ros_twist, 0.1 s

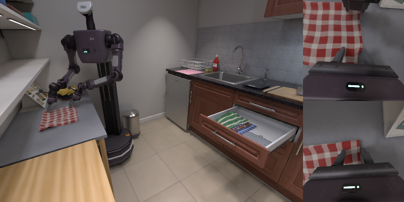R 358 -363 806, 28 -34 -90, -81 -59 -3, 51. L 255 -228 807, 41 -52 -75, -81 -59 -3, 54. Base. Camera 1386 693 1356, -91 -12 -39, -13 99 -2

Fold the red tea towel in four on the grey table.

right_twist: {linear: {x: -0.007, y: 0.001, z: -0.028}, angular: {x: 0.00, y: 0.00, z: 0.00}}
right_gripper: {position: 0.051}
left_twist: {linear: {x: 0.004, y: -0.004, z: -0.017}, angular: {x: 0.00, y: 0.00, z: 0.00}}
left_gripper: {position: 0.054}
cmd_vel: {linear: {x: 0.000, y: 0.000}, angular: {z: 0.00}}
